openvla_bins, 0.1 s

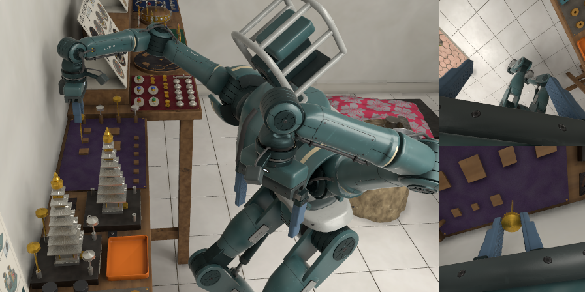R -418 -90 1477, -6 83 55, 6 55 -83, 26. L 84 122 892, -6 85 52, -74 -39 55, 110. Base. Camera 923, 6 -83 -55

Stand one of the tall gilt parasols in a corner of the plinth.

132 137 112 129 126 126 0 128 128 128 128 128 128 255 128 128 128
